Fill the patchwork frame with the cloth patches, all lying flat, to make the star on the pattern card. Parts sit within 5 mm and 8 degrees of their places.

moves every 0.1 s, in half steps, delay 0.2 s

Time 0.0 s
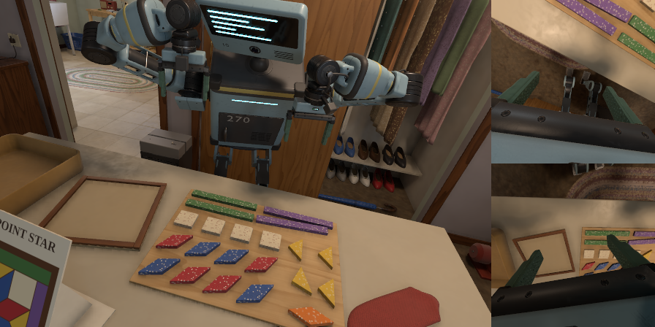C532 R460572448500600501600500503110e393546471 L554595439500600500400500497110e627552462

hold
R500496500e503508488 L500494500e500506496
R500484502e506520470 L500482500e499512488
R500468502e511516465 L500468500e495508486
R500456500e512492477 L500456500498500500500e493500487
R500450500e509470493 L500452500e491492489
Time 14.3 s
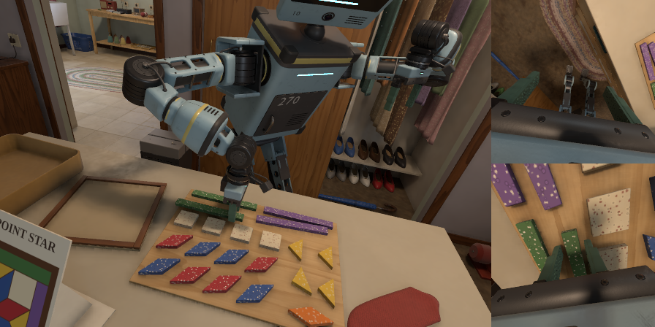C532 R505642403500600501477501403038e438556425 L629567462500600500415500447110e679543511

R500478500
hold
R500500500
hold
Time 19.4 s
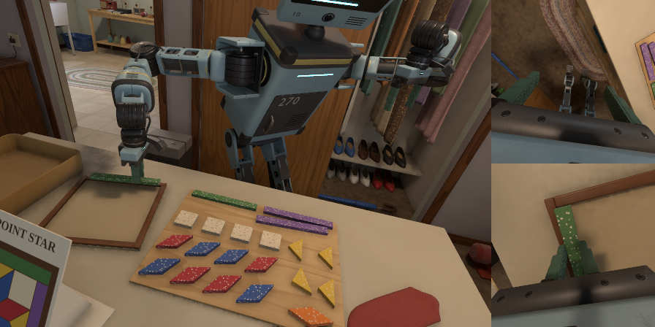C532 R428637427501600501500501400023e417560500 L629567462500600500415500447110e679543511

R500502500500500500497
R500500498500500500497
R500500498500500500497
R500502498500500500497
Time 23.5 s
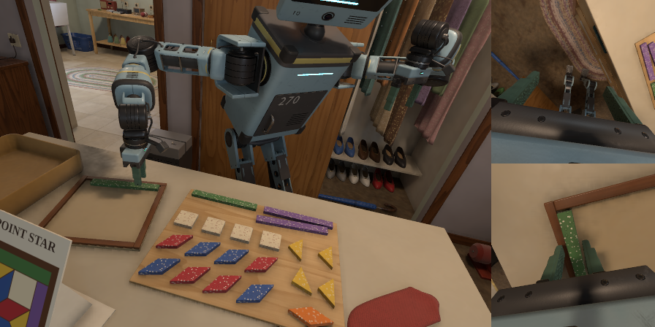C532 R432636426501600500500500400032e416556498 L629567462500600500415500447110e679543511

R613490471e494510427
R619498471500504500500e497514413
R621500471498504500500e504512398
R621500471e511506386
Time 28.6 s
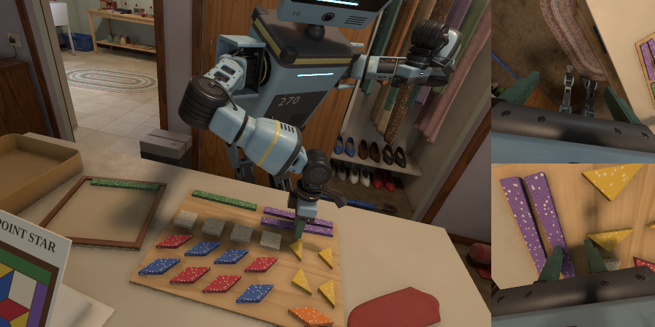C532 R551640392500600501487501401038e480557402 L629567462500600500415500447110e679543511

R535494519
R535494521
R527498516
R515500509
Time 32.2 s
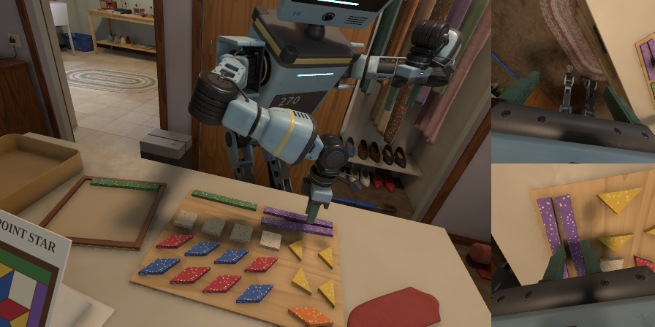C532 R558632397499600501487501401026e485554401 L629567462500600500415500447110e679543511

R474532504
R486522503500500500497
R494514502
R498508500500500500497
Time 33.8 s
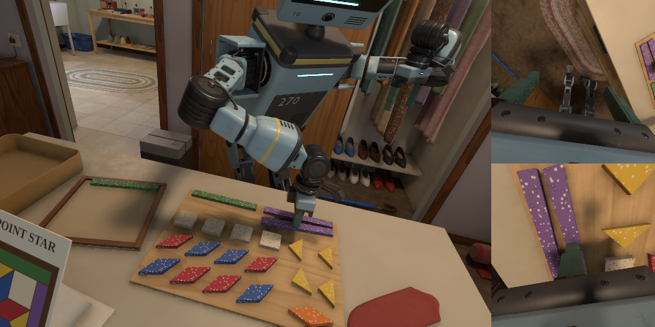C532 R551641398500600501487501401000e479557402 L629567462500600500415500447110e679543511

R513504493
R515504491
R515504491
R513504493
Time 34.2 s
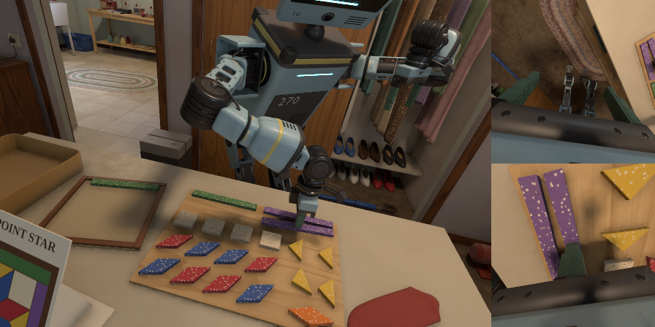C532 R553641397500600501487501401000e481558402 L629567462500600500415500447110e679543511

R513504493
R511504493
R508504495
hold
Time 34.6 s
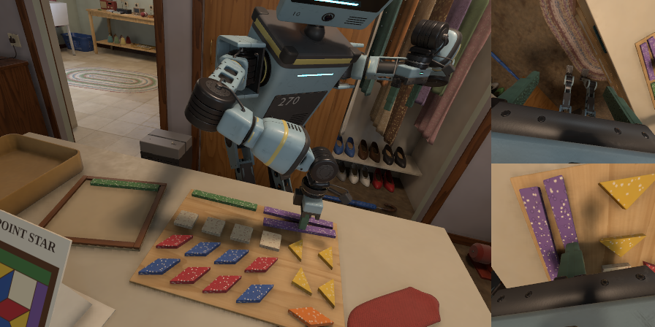C532 R556641396500600501487501401000e483558401 L629567462500600500415500447110e679543511

hold
R502496498
R504488498500500500538
R522484498
R536488499
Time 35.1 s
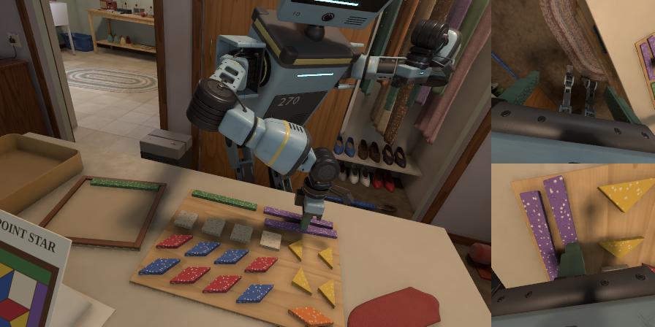C532 R556641395500600501487501401000e484558401 L629567462500600500415500447110e679543511

R534494501
R522496500
hold
hold
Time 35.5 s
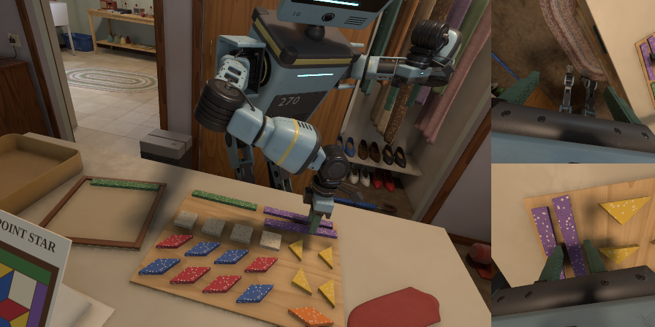C532 R562638395500600501487501401038e489557400 L629567462500600500415500447110e679543511

hold
hold
R480496502500500500497
R460492505500500500497
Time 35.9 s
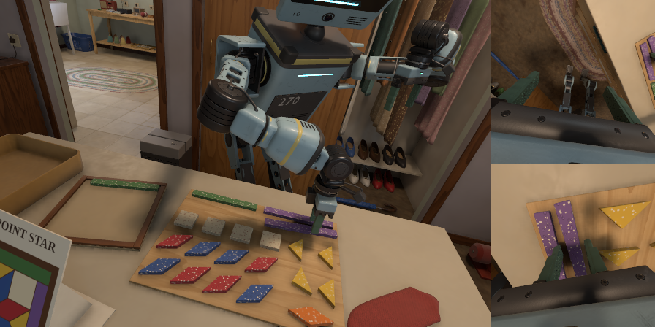C532 R563638395500600501487501401038e490557400 L629567462500600500415500447110e679543511

R447494508
R447500508
R460502505500498500500
R476504502
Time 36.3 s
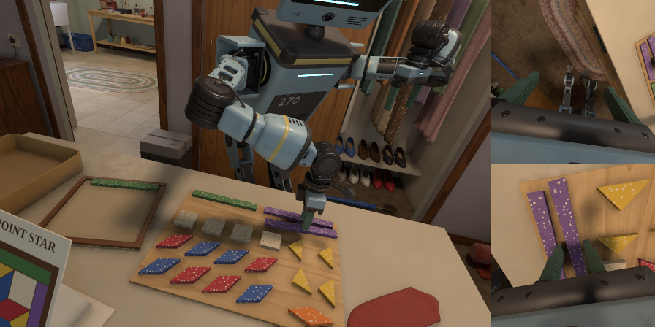C532 R555637396500600501487501401035e483557401 L629567462500600500415500447110e679543511

R490502501500500500500e494492502
Re500494500
hold
hold
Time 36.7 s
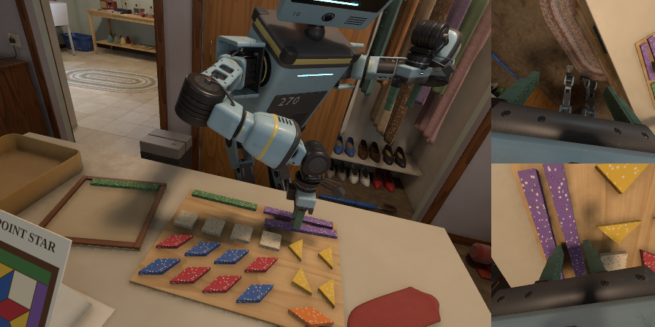C532 R550637397501600500488500401035e478556402 L629567462500600500415500447110e679543511

hold
hold
R504516500
R506528500
R504524500
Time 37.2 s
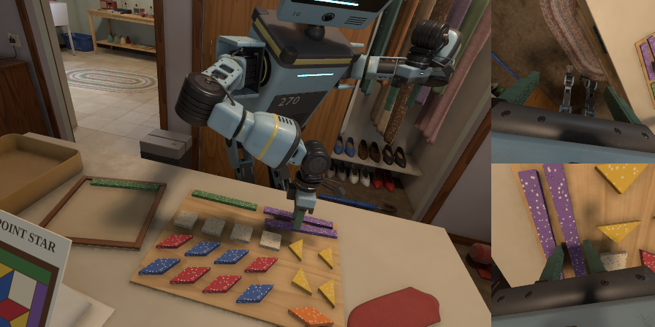C532 R550638397500600500488500401035e478556402 L629567462500600500415500447110e679543511

R502510500500502500500
R500504500
hold
hold
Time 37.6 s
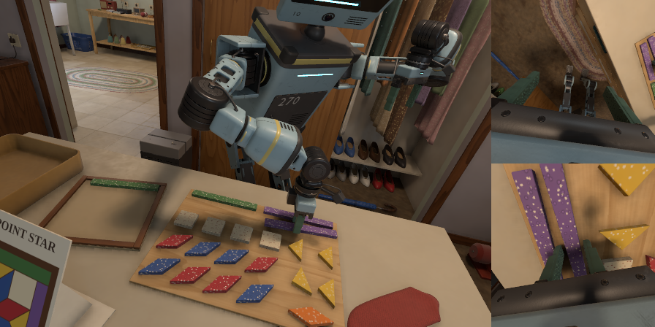C532 R551642397500600501487501401035e479558402 L629567462500600500415500447110e679543511

R500500498500500500497
R500500500500500500497
R500500500500500500497
hold
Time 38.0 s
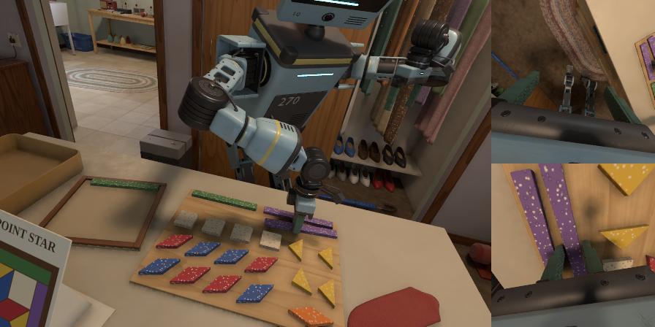C532 R551642396500600501487501401032e479558402 L629567462500600500415500447110e679543511

R500500500500500500497
hold
R500500500500500500497
hold
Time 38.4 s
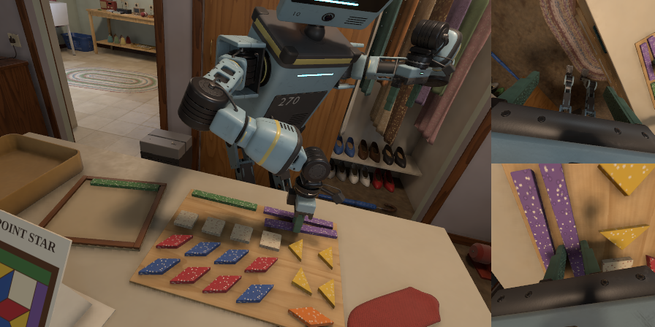C532 R551642397500600501487501401026e479558402 L629567462500600500415500447110e679543511

R500500500500500500497
hold
R500500500500500500497
R500500500500500500497
R500500500500500500497
R500500500500500500497
R500500500500500500497
R500496500500500500497
R500482500500500500497
R496468500500500500497
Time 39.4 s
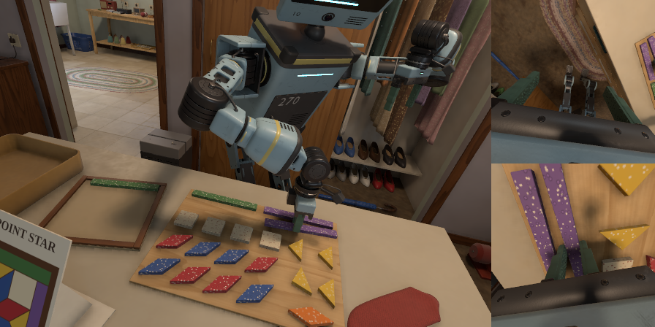C532 R551642397500600501487501401023e479558402 L629567462500600500415500447110e679543511

R474466500500506500497
R446472500500514500497
R416476500500522500497e415486530
R394480500500526500497e400488542
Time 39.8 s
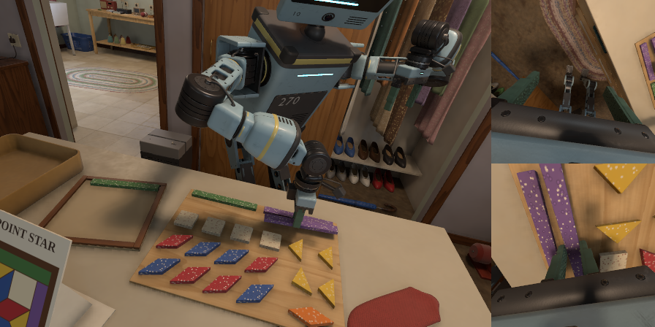C532 R549637397500600500485500401023e476556403 L630567462500600500415500447110e679543511

R380488499500530500497e391494556
R372498500500532502497
R372500500500532500497
R371502502500532500497
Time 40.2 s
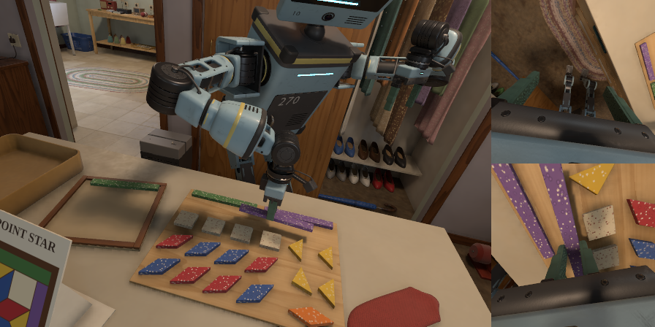C532 R528633396501600500467500406023e456554411 L629567462500600500415500447110e679543511

R371500502500532502497
R372500500500532502500
R372500500500532500497
R374500500500532500497e446512598
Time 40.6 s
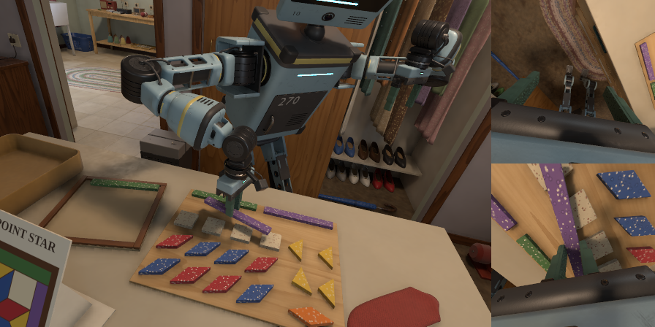C532 R501633396501600500446500416023e434556430 L629567462500600500415500447110e679543511

R374500500500532502500e457514591
R372500500500532502497e463512585
R370500500500532500500e474508578
R371500502500532500497e481506569
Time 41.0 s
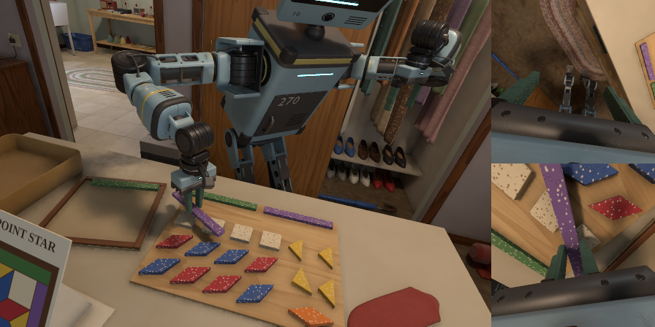C532 R474633396501600500427500431023e421558451 L629567462500600500415500447110e679543511

R373500502500532500497e485504559
R373500502500532502497e490502547
R374500500500532502497e493504536
R372500500500532500497e496506524
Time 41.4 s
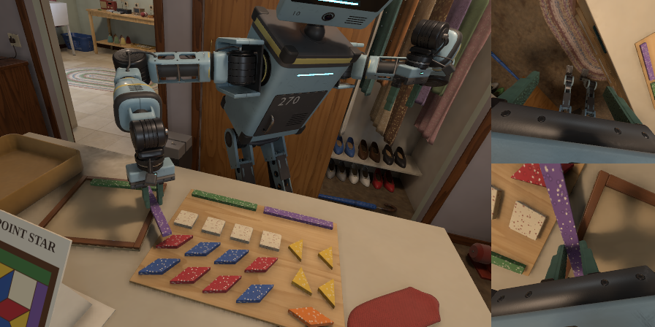C532 R446633396502600500413501451023e417560466 L629567462500600500415500447110e679543511

R374500500500532500497e499504514
R375502502500530500497e500504502
R380504501500530500497e501508492
R388506499500528500500e504506480
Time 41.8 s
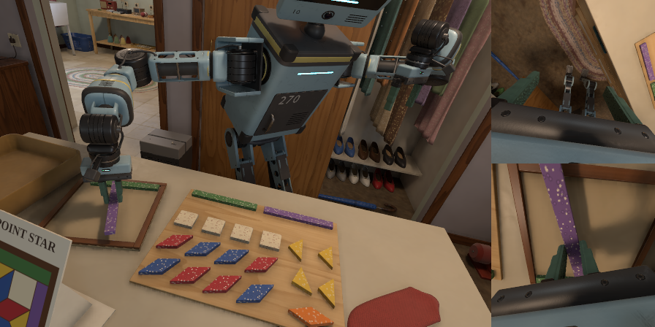C532 R419633395502600499404502473023e416561472 L629567462500600500415500447110e679543512

R406514501500524502497e502502474
R424518500500520502497e506506472 Le500502500
R452514498500512502497
R472510498500506502497
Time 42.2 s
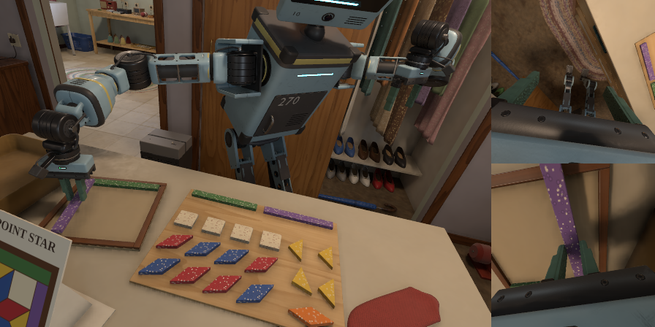C532 R395635396502600499400502493023e416562468 L629567462500600500415500447110e679543511

R488506499
hold
hold
R502502502500502500500
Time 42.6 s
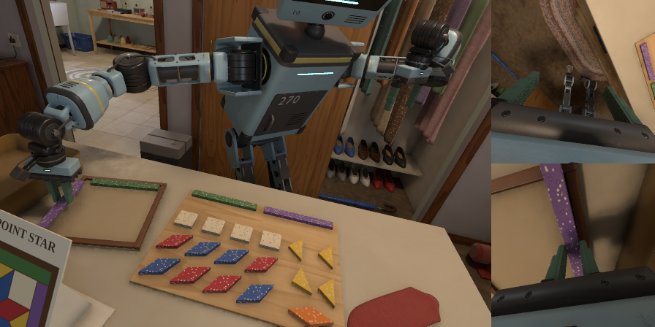C532 R388637395501600499400501500023e417563464 L629567462500600500415500447110e679543511

R504506504
R502506504
R502504502
hold
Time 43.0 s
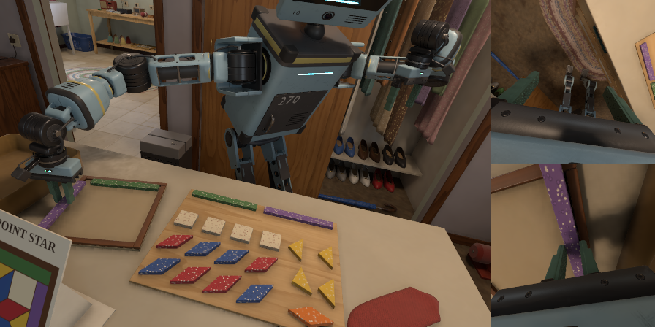C532 R388638396501600499400501500023e417563465 L629567462500600500415500447110e679543511

R500506500
R500516500
R500522500
R498518502
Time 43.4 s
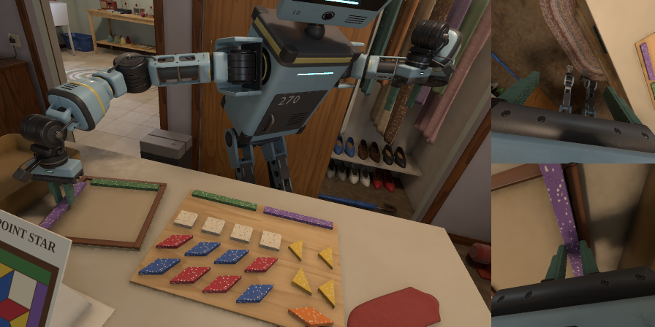C532 R388639396501600499400501500023e417563465 L629567462500600500415500447110e679543511

R498510506502500500500
R498506506
hold
hold
R498488504
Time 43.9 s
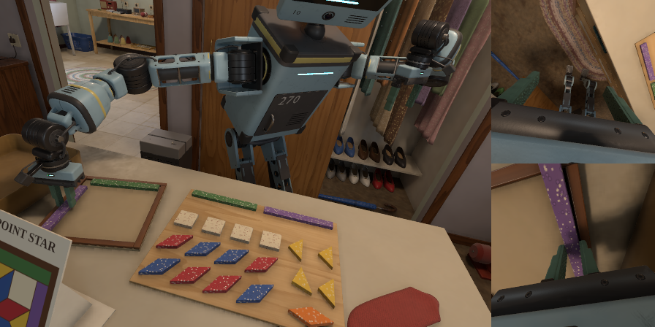C532 R388641396501600498400501500023e417564464 L630567462500600500415500447110e679543511

R498474504
R500476500
R500490502
hold
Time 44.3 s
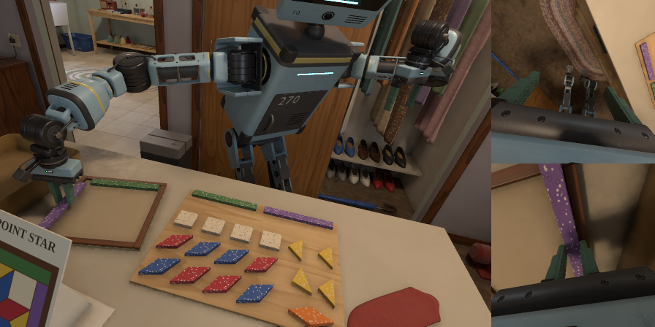C532 R388638397501600500400501500023e417562465 L629567462500600500415500447110e679543511

hold
R500502498502502500500
R502504496504502500500
R504504496504500500500
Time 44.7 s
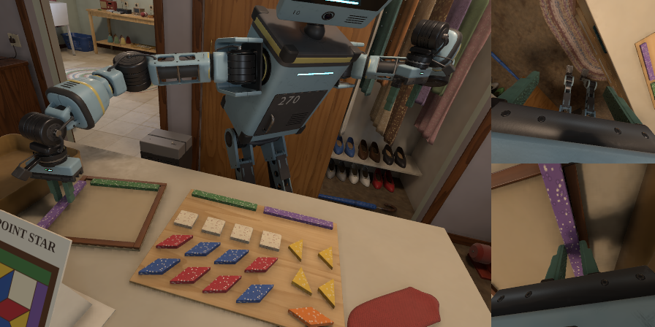C532 R388638397501600500400501500023e417562465 L629567462500600500415500447110e679543511

R502504496
R500504498502500500500
R500506500
R500512500e502512500
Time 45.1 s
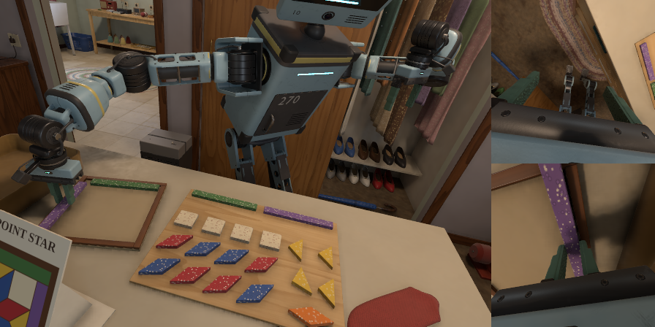C532 R388639396501600502400501501023e418562463 L629567462500600500415500447110e679543511

R500518500e502514498
R498516502e502506500
R498508506
R498506506
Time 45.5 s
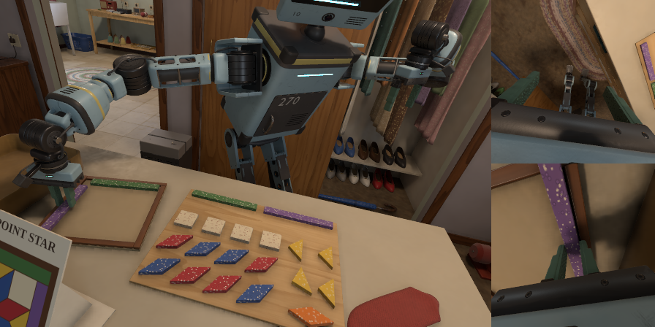C532 R388641396501600502400501501023e418564462 L629567462500600500415500447110e679544511

hold
hold
R498488504
R498474504
R500476500
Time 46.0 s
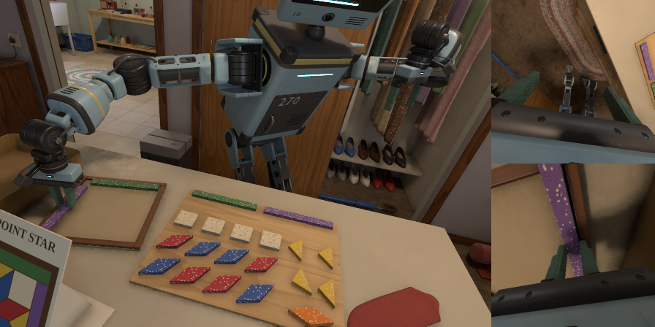C532 R388641396501600502400501501023e418564462 L630567462500600500415500447110e679544511

R500490500
hold
hold
R499500514
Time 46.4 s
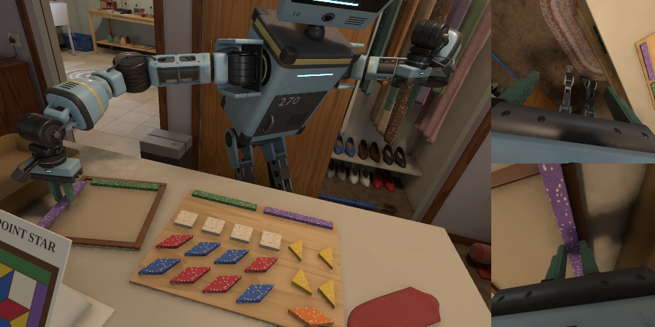C532 R388638397501600503400501501023e417562464 L629567462500600500415500447110e679544511

R500500528502500498500
R499500536504500498500
R499500534506500498500
R500500526
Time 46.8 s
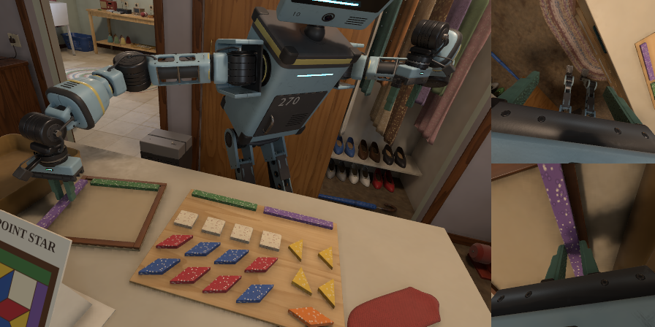C532 R388638400502600503400501501023e417562466 L629567462500600500415500447110e679544511

R499500516502500500500
R499500508e497506508
hold
hold
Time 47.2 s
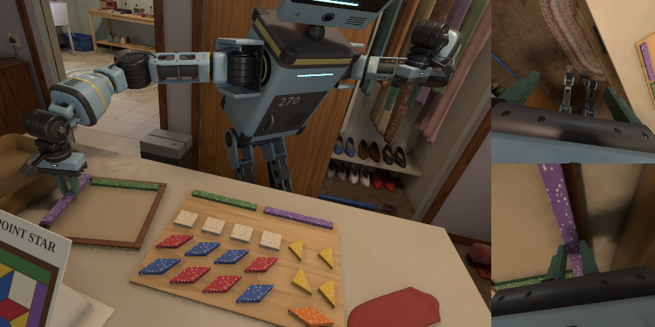C532 R387638405502600506400502501023e416561470 L629567462500600500415500447110e679544511

hold
R500506500500498500500
R500512500
R500516500
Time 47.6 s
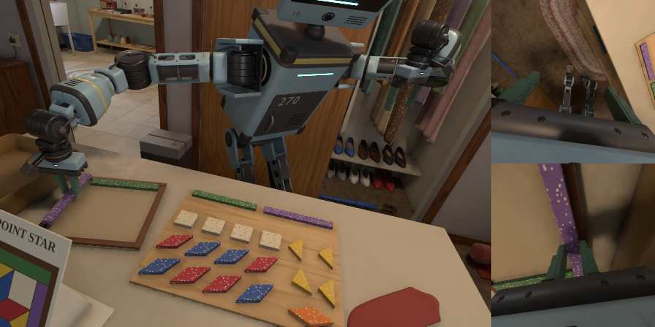C532 R387638405502600506400502501023e416562471 L629567462500600500415500447110e679544511

R500516500
R502512502
R502508502
R500504502500500502497
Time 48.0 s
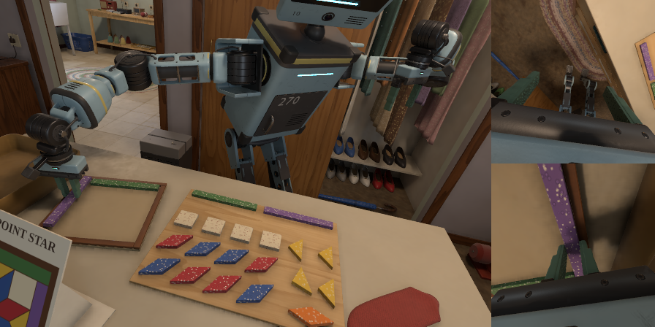C532 R387641405502600506400502500023e416563470 L629567462500600500415500447110e679544511

hold
hold
hold
hold
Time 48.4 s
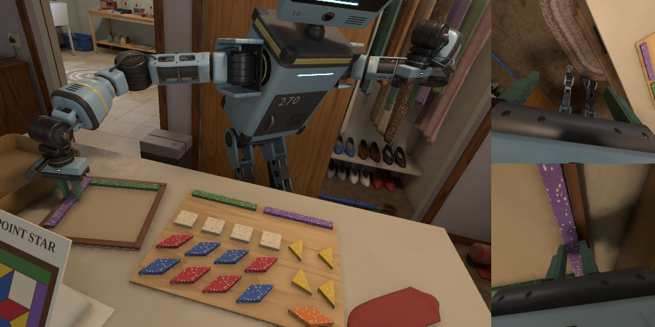C532 R388642406501600506400501500023e416563470 L629567462500600500415500447110e679544511

R500500500500500500510
R500500500500500500506
hold
hold
hold
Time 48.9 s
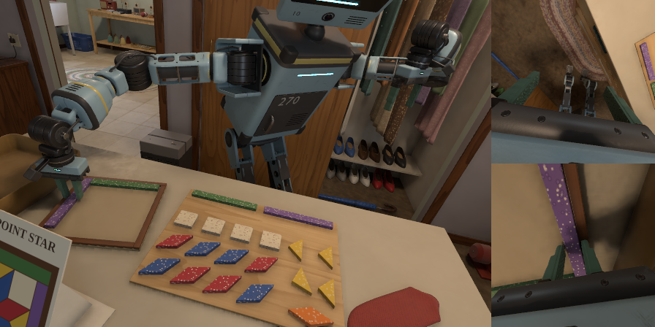C532 R388642406501600506400501500029e416563470 L629567462500600500415500447110e679544511

hold
R500482500
R504466500500498500509
R524468502500490500500e496494522
R552478504500482500500
R582482506500474500500
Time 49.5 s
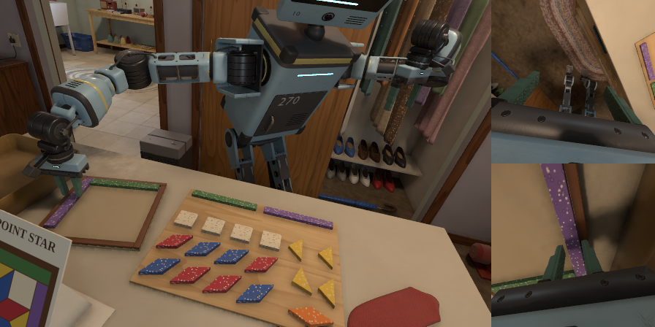C532 R388638406501600506400501500036e416561471 L629567462500600500415500447110e679544511

R602484510500468500500e497490540
R616490509498464498500e498492530
R622498509498460498500e499492518
R624500510500458498500e499496508
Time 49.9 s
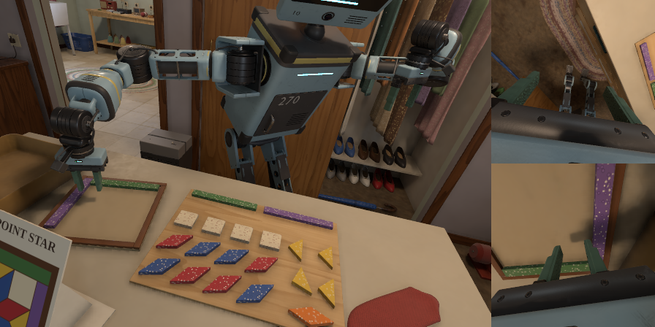C532 R404634408499600506402501482038e415559479 L629567462500600500415500447110e679544511

R623502512500460498500e500500498
R626500510500460498500e501500484
R628500510500460498500e500496474
R628502510500460498500e501498462
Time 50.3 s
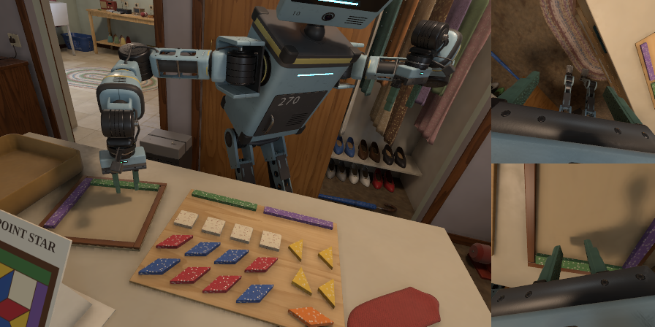C532 R430634410498600505411501454038e415558481 L629567462500600500415500447110e679544511

R624500510498460498500e506498446
R626502510500460496500e509498433
R626500510500460496500e514498421
R623500512500460496500e525502408
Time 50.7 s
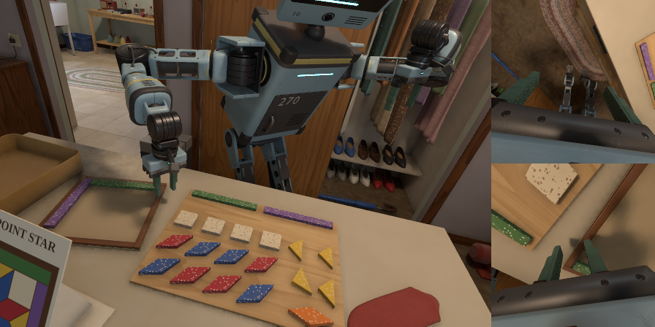C532 R457634413497600503429501429038e415558472 L629567462500600500415500447110e679544511

R625500512500460496500e534500398
R624504510500460496500e545498387
R614510511500464498500
R596514509500470498500
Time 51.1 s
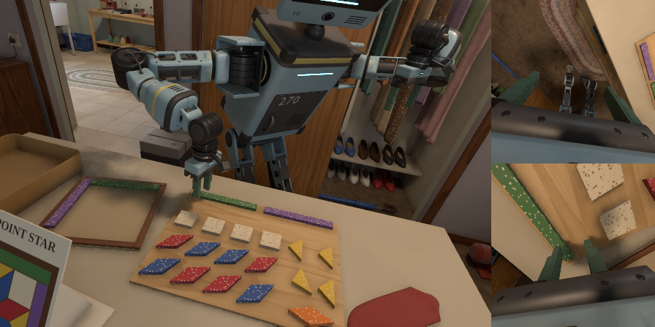C532 R483634416498600503453502412038e420558453 L629567462500600500415500447110e679544511

R576516508500476498500
R550516506500484498500
R528512504500492498500
R512506501500496498500
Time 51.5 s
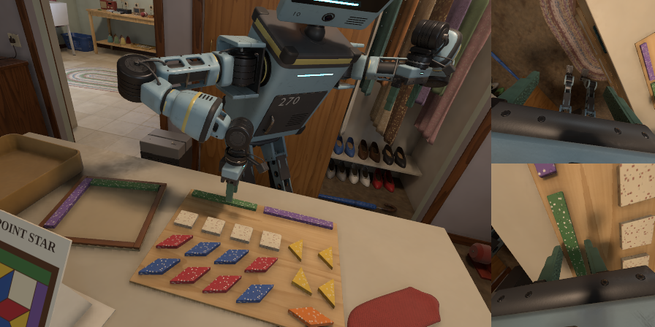C532 R504636418498600503475502403038e433557432 L629567462500600500415500447110e679544511

hold
hold
hold
hold
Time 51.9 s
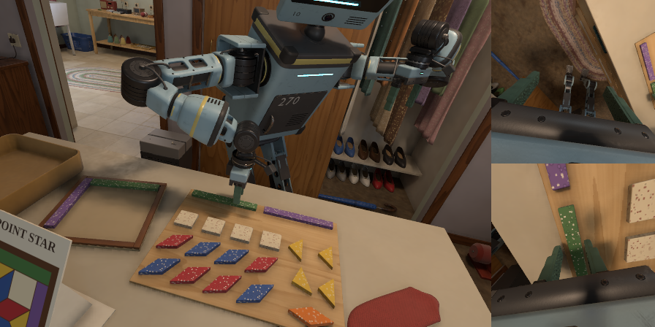C532 R508638418499600503479502402038e436558428 L629567462500600500415500447110e679544511

hold
R500498498
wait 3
R498516500498502498500
R496528498496502498497
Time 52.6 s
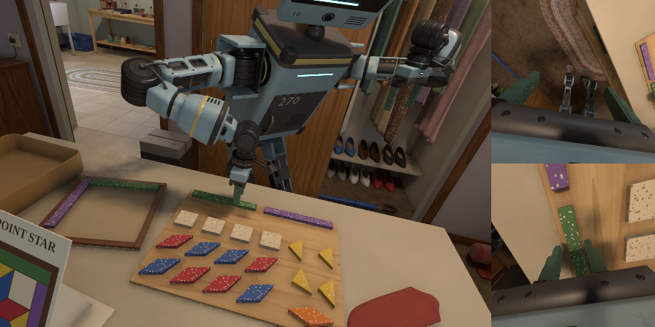C532 R508638418499600503479502402038e436558428 L629567462500600500415500447110e679544511

R496522498
R498510498498500500497
R500504500
hold
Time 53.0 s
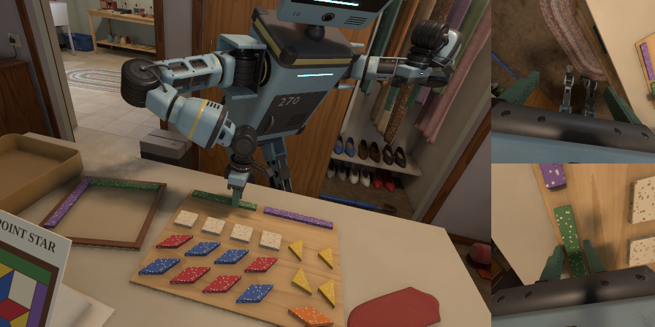C532 R507642418500600501478501402032e436558428 L629567462500600500415500447110e679544511

hold
R500500500500500500497
hold
R500500500500500500497
